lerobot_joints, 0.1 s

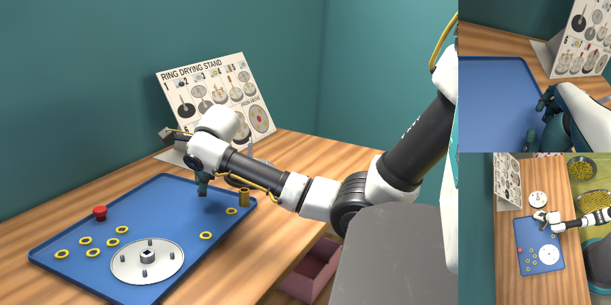R joints 21 12 87 -16 -81 57, 531 -376 40, 7 5 -100, 54 -84 0, 17, tips 17 24 106, 17 70 107, 6 43 74, -10 41 66, -21 39 60. Torso joints 356. Base. Camera 137 380 502, 36 -85 -39, -92 -39 0
{"j1.pos": 20.7, "j2.pos": 11.7, "j3.pos": 86.9, "j4.pos": -16.3, "j5.pos": -81.0, "j6.pos": 56.9, "grip.pos": 18, "thumb_x.pos": 17.1, "thumb_y.pos": 24.3, "thumb_z.pos": 106.2, "index_x.pos": 17.3, "index_y.pos": 69.7, "index_z.pos": 107.3, "middle_x.pos": 6.3, "middle_y.pos": 43.4, "middle_z.pos": 73.9, "ring_x.pos": -9.9, "ring_y.pos": 40.5, "ring_z.pos": 65.7, "little_x.pos": -21.2, "little_y.pos": 38.7, "little_z.pos": 59.7, "t1.pos": 355.6, "forward.pos": 0.0, "left.pos": 0.0, "turn_left.pos": 0.0}

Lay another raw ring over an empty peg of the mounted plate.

{"j1.pos": 22.1, "j2.pos": 8.6, "j3.pos": 86.2, "j4.pos": -15.2, "j5.pos": -77.6, "j6.pos": 47.6, "grip.pos": 18, "thumb_x.pos": 17.1, "thumb_y.pos": 24.2, "thumb_z.pos": 106.2, "index_x.pos": 17.3, "index_y.pos": 69.6, "index_z.pos": 107.3, "middle_x.pos": 6.4, "middle_y.pos": 43.4, "middle_z.pos": 73.7, "ring_x.pos": -10.0, "ring_y.pos": 40.4, "ring_z.pos": 65.2, "little_x.pos": -20.9, "little_y.pos": 38.6, "little_z.pos": 59.8, "t1.pos": 355.6, "forward.pos": 0.1, "left.pos": -0.1, "turn_left.pos": 0.0}
